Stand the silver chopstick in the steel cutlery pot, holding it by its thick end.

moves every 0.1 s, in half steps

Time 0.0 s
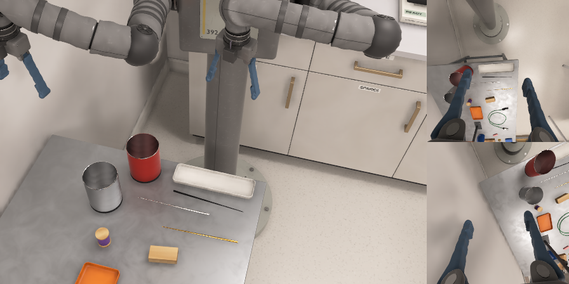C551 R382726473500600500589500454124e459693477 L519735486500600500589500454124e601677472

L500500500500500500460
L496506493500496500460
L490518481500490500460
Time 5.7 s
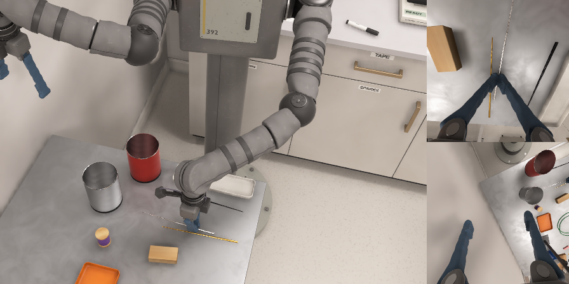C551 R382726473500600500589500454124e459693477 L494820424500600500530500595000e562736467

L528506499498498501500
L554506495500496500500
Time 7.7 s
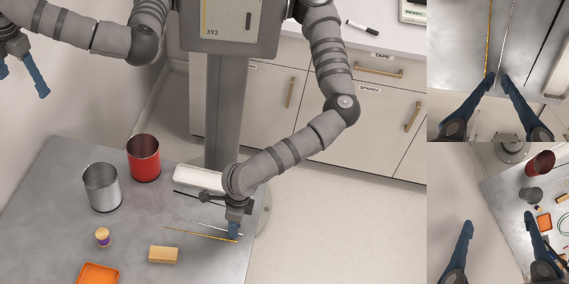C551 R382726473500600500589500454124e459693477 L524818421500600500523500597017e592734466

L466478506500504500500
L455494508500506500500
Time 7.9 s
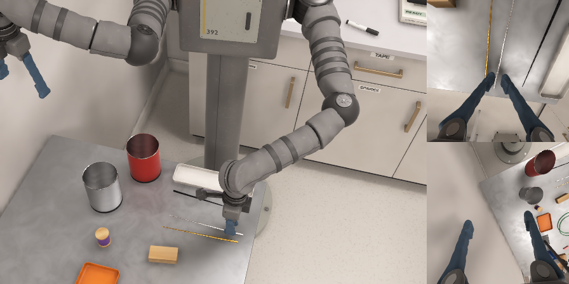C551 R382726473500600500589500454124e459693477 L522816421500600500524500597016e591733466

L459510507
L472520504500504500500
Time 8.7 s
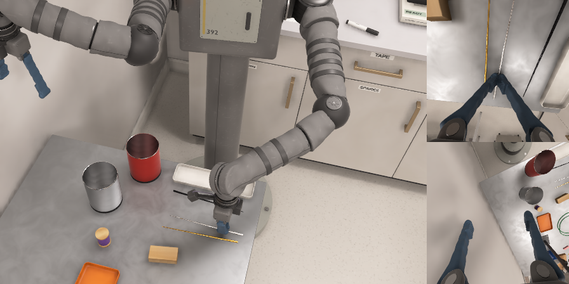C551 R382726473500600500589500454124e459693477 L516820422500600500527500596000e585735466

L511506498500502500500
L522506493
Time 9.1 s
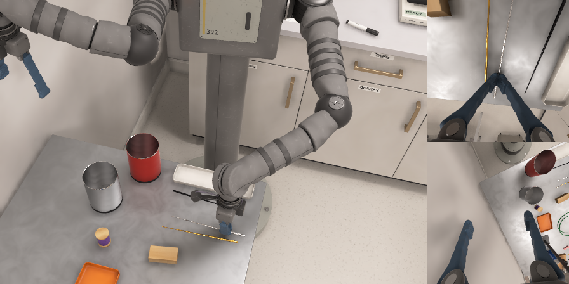C551 R382726473500600500589500454124e459693477 L518820422500600500528500596000e587735466

L578506477
L587506476
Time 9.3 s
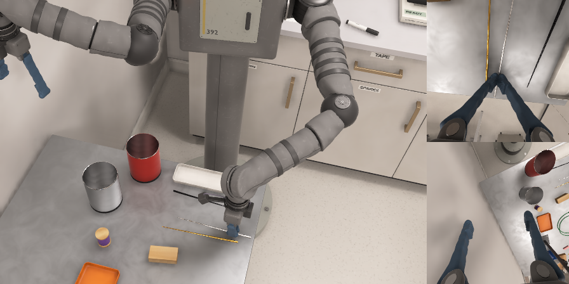C551 R382726473500600500589500454124e459693477 L524820420500600500528500596000e590734466

L587506476
L583506477e553504511
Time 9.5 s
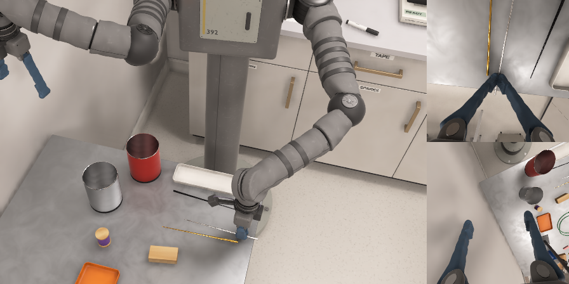C551 R382726473500600500589500454124e459693477 L532820418499600500528500596000e595734467

L567508482
L549508487500500500517
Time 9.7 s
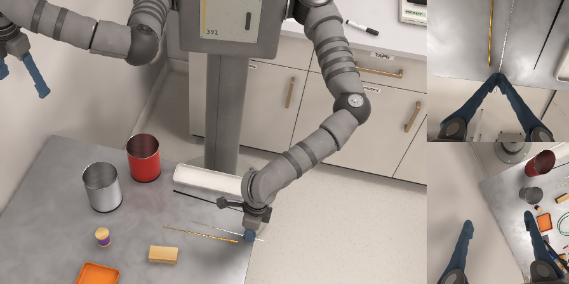C551 R382726473500600500589500454124e459693477 L536820416499600500528500596000e599734468

L531508492
hold
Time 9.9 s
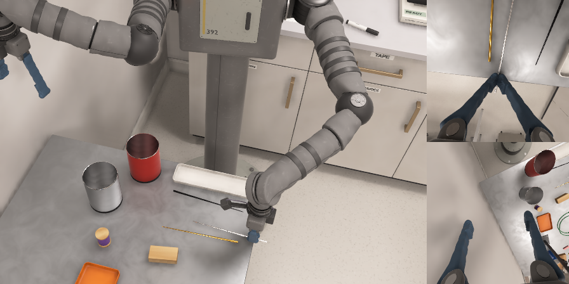C551 R382726473500600500589500454124e459693477 L539820416499600500528501596000e601734468

hold
hold
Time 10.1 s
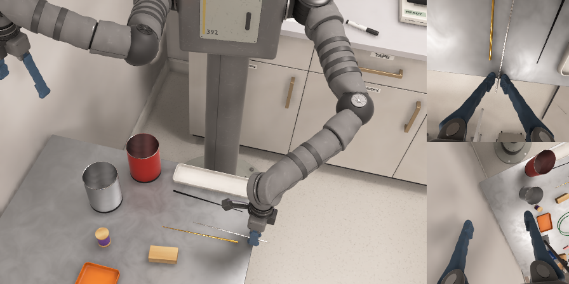C551 R382726473500600500589500454124e459693477 L539820415499600499528501596016e601734468

L504506502502500499500
hold
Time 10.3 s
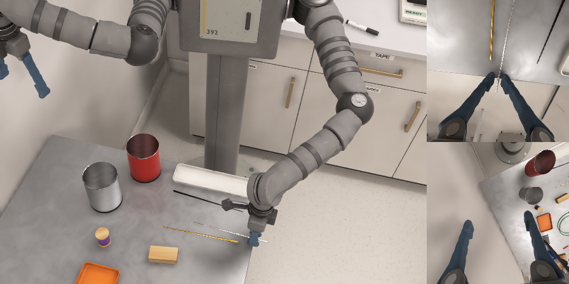C551 R382726473500600500589500454124e459693477 L539820415499600499528501596016e601734468

hold
hold
L514502500
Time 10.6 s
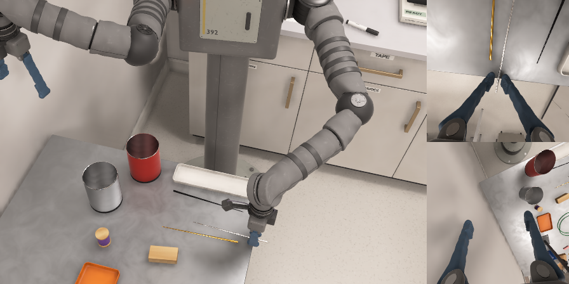C551 R382726473500600500589500454124e459693477 L539820415499600500528500596016e601734468

L524498496
L536500493499498498500
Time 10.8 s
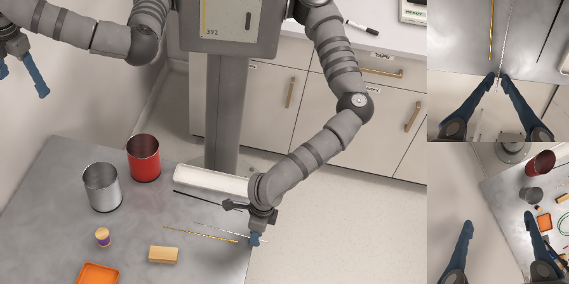C551 R382726473500600500589500454124e459693477 L540820415499600500528500596017e602734468

L540502488499498498500
L529506490
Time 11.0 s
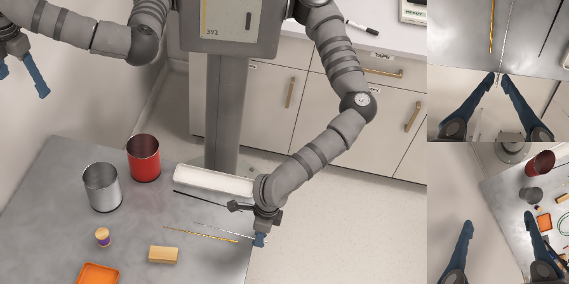C551 R382726473500600500589500454124e459693477 L543820415499600500527500596017e604734469

L517508493
R500500500
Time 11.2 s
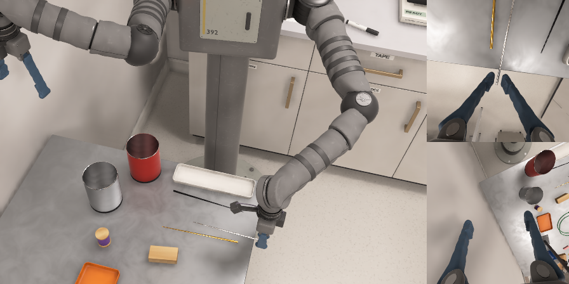C551 R382726473500600500589500454124e459693477 L546821414500600500527500596017e604734469

hold
hold
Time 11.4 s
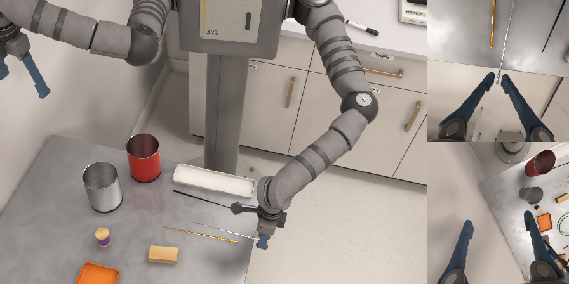C551 R382726473500600500589500454124e459693477 L546821414500600500527500596017e604734469

L500502500500500500483
hold
R500500500
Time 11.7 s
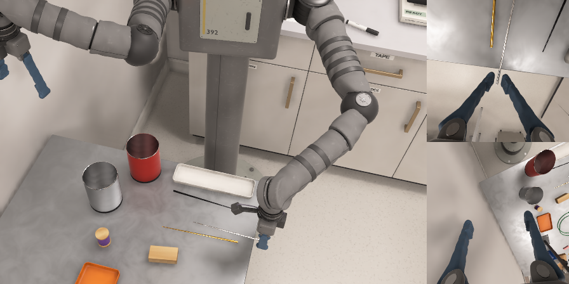C551 R382726473500600500589500454124e459693477 L546821413500600500527500596016e604734469

hold
hold
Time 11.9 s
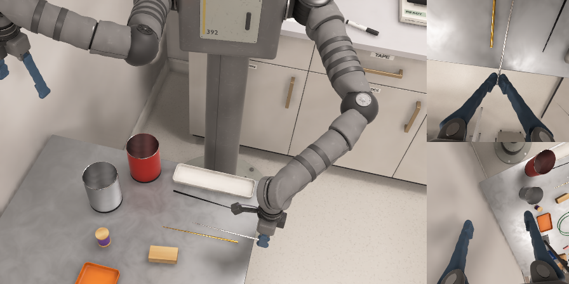C551 R382726473500600500589500454124e459693477 L546821413500600500527500596004e604734469

hold
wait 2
L498484501498502501500
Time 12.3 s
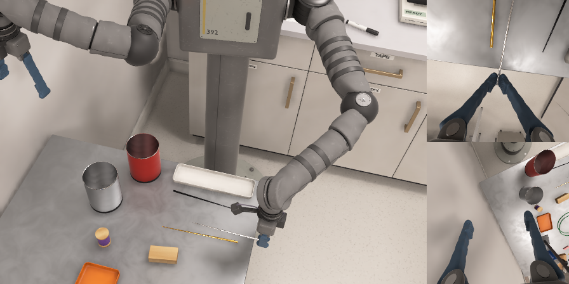C551 R382726473500600500589500454124e459693477 L546821414500600500527500596004e604734469

L496468501494506502500
L490446499485516503500
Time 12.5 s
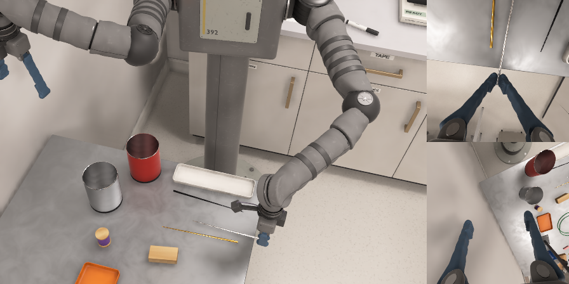C551 R382726473500600500589500454124e459693477 L546819414499600498528502596004e605733469

L481428500476528506500
L466412503467538508500
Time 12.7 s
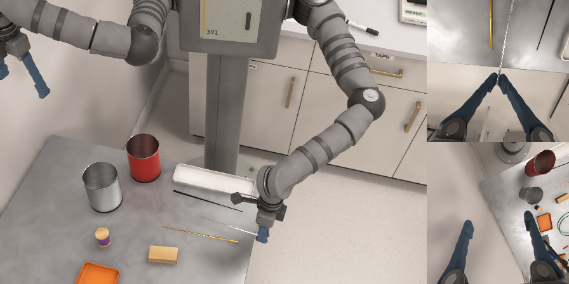C551 R382726473500600500589500454124e459693477 L544813414498600491535509593004e608731470

L451400506459546510500
L436394508456552510500
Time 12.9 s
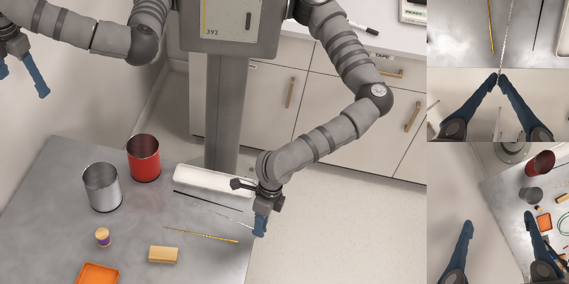C551 R382726473500600500589500454124e459693477 L540806414493598481546520586004e613728471

L424392509453554512500
L415392513453556512500
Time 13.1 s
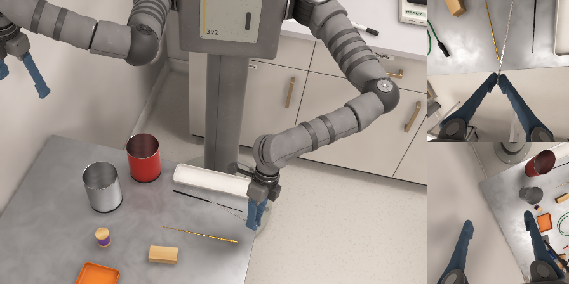C551 R382726473500600500589500454124e459693477 L535797415487595470557532576004e616724471

L406390514453556512500
L397390518453556512500
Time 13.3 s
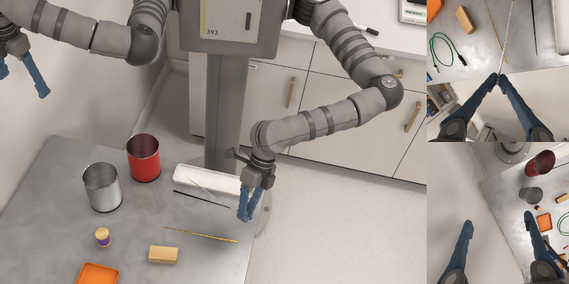C551 R382726473500600500589500454124e459693477 L527789416479590461567542562004e618722472

L391390519453556512500e503486501
L383392522451556513500
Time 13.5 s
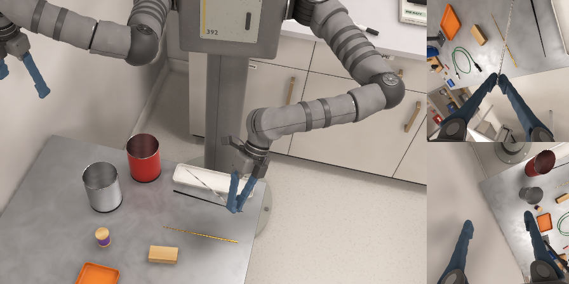C551 R382726473500600500589500454124e459693477 L521783417473585455572549550004e618720472

L379394524451556513500
L375396525452554515500
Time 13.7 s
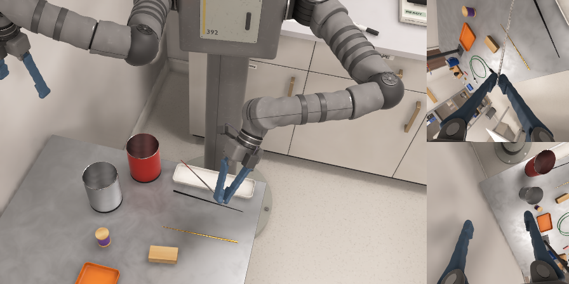C551 R382726473500600500589500454124e459693477 L512774418463578450576557532004e617720471

L373398526454554514500
L369402526454554514500
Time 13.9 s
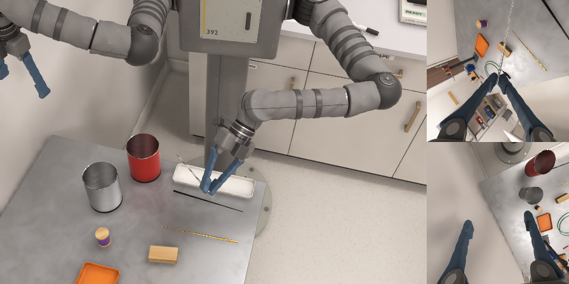C551 R382726473500600500589500454124e459693477 L502767420453570446577562513004e615719470

L367404527453554512500
L366408528451554513500
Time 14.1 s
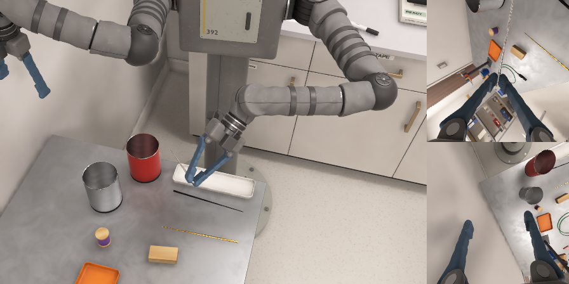C551 R382726473500600500589500454124e459693477 L492759422443562446576565494004e612718469

L364410530451554513500
L362416531451556513500
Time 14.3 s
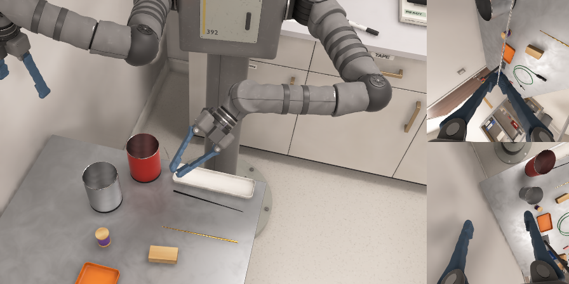C551 R382726473500600500589500454124e459693477 L482752425434553447572565475004e608718468

L362420533451556513500
L362424533451556513500
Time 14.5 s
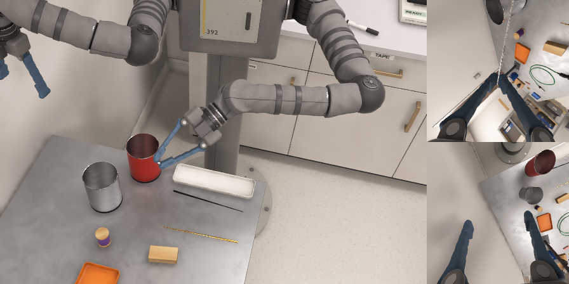C551 R382726473500600500589500454124e459693477 L468744428423542453563562452004e603718466

L362430533451556513500
L363436532451556513500
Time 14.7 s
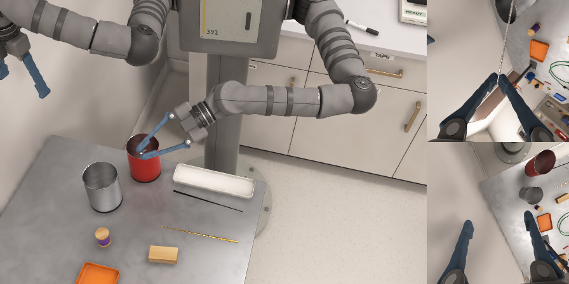C551 R382726473500600500589500454124e459693477 L460740429417536458555558440004e598718465

L366442533451556513500
L371450532451554513500
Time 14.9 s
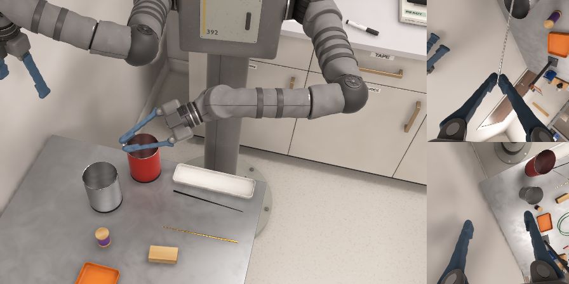C551 R382726473500600500589500454124e459693477 L447734433409527470540549422004e591716464

L375456532451554513500
L379466531451554513500
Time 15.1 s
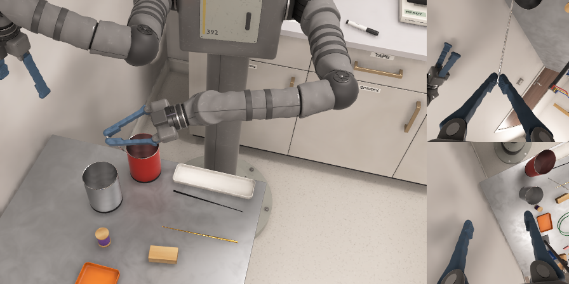C551 R382726473500600500589500454124e459693477 L437731435404520480526539412004e584712463

L386472530453554512500
L399482525457550511500
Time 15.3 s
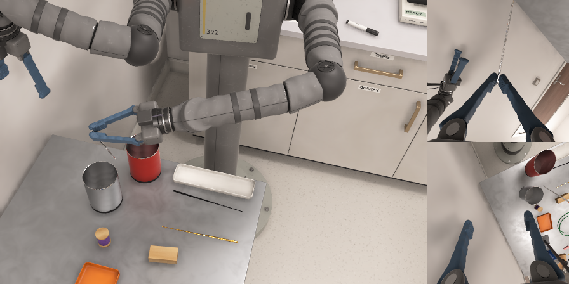C551 R382726473500600500589500454124e459693477 L430730437402516489515531406004e575705463

L416488522461544509500
L437496517468536506500
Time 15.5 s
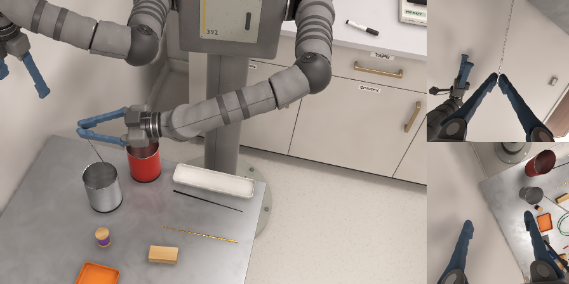C551 R382726473500600500589500454124e459693477 L422728439401512503500518402004e565700464

L457500514477526505500
L475500509485516503500
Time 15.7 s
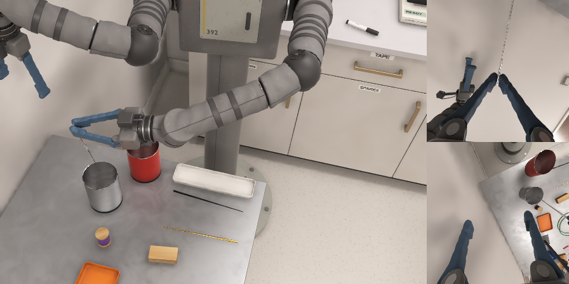C551 R382726473500600500589500454124e459693477 L418728440401511509492512401004e558700466

hold
hold
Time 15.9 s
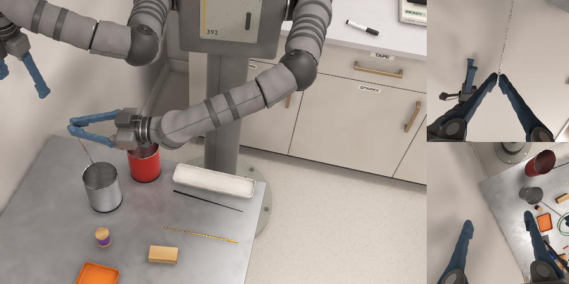C551 R382726473500600500589500454124e459693477 L418728441401511511490510401004e556700466

hold
hold
hold
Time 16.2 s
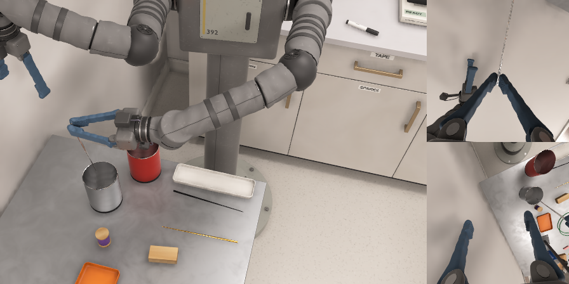C551 R382726473500600500589500454124e459693477 L418728441401511511490510401004e556700466

L496518498
L492538496
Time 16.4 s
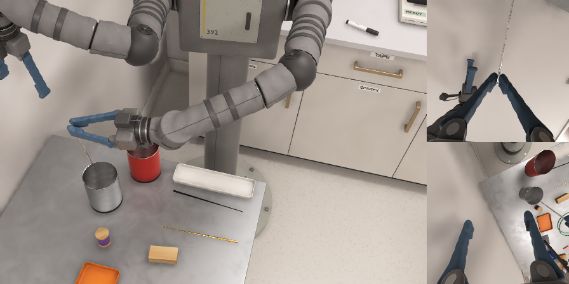C551 R382726473500600500589500454124e459693477 L417729441401511511490510401004e556700466

L488566493499500503500
L486588490
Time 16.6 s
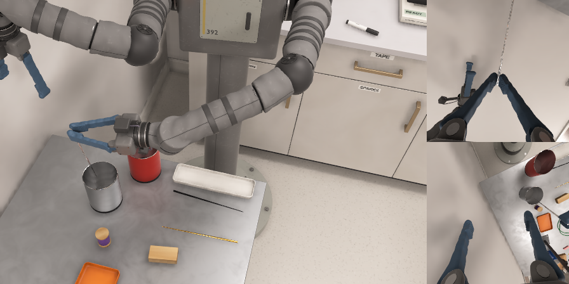C551 R382726473500600500589500454124e459693477 L416734440401511511490509401004e555703466

L486608490
L487616492
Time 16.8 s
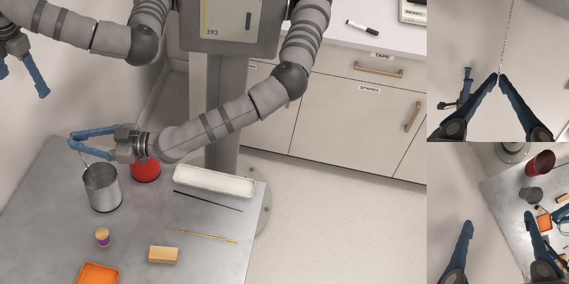C551 R382726473500600500589500454124e459693477 L415743439401510511490509401004e552710467

L488614493498498501500
L492606496
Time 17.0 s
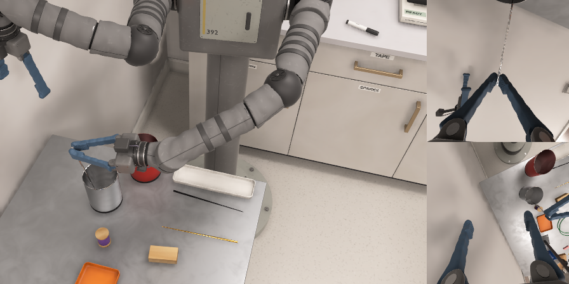C551 R382726473500600500589500454124e459693477 L415749439401510511490509401004e550717468

L495588496
L497570499
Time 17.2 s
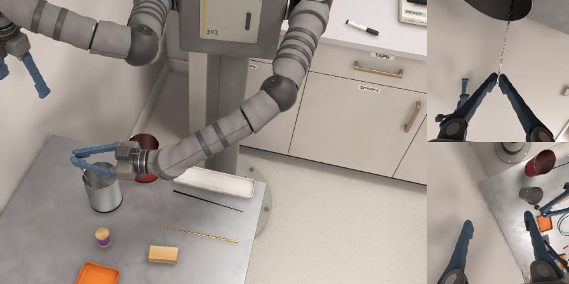C551 R382726473500600500589500454124e459693477 L414757439401509511490509401004e548723469

L497550499
L500532500
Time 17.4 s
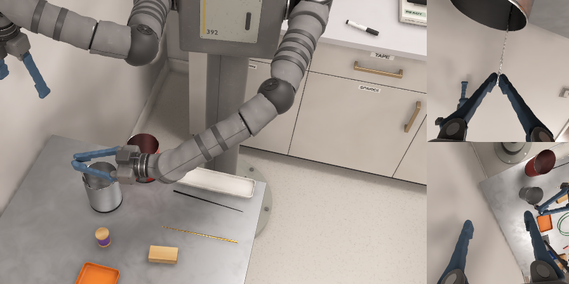C551 R382726473500600500589500454124e459693477 L414762439401509510490508401004e547726470

L500518500
L500508500
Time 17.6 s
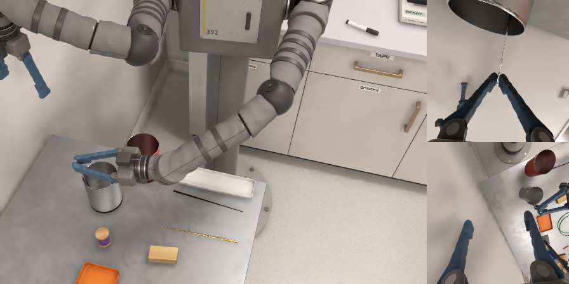C551 R382726473500600500589500454124e459693477 L414763439401509510491508401004e546727470

hold
hold
hold
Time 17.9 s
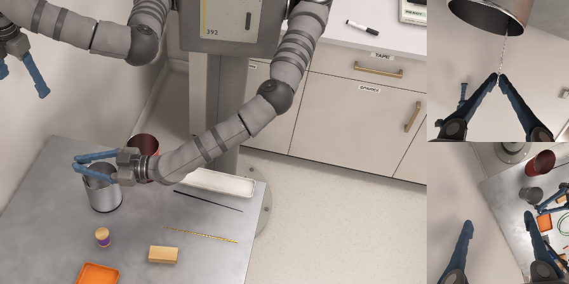C551 R382726473500600500589500454124e459693477 L414764439401510510491508401004e546727470

L500500500500500500531
hold
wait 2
